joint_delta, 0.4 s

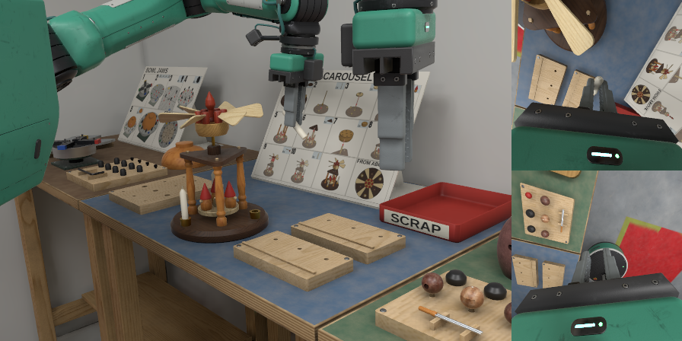R joints 108 40 -98 86 -77 94 -115, 653 -244 253, 0 0 -100, -34 -94 0, 22. L joints 119 50 -117 106 -70 87 19, 540 281 203, -11 4 -99, 52 85 -2, 10. Torso joints 658. Base. Camera 585 -727 362, -12 96 -24, 99 10 -6

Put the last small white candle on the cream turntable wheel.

R500501500501500500501500 L414435459345691590741490 B500500500
